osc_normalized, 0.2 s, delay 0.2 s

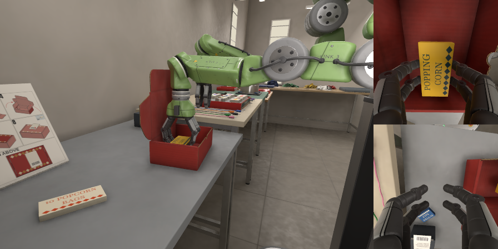R 508 -230 150, 0 0 -100, 4 100 0, 28, tips 19 -22 146, 18 22 147, -18 22 147, -18 -22 147. L 535 45 57, -1 1 -100, -100 3 1, 53, tips 18 34 146, 18 -35 146, -18 -35 146, -18 34 146. Base. Camera 344 706 300, 24 -94 -25, -97 -25 2

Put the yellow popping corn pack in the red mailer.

[0.000, 0.000, 0.000, 0.000, 0.000, 0.000, 0.56, 0.000, 0.000, 0.000, 0.000, 0.000, 0.000, 0.000, 0.000, 0.000, 0.000, 0.000, 0.000, -0.003, 0.002, -0.044, 0.000, 0.000, 0.000, 0.40, 0.000, 0.043, 0.009, 0.000, -0.064, 0.017, 0.000, -0.062, 0.015, 0.000, 0.063, 0.018, 0.000, 0.000, 0.000]
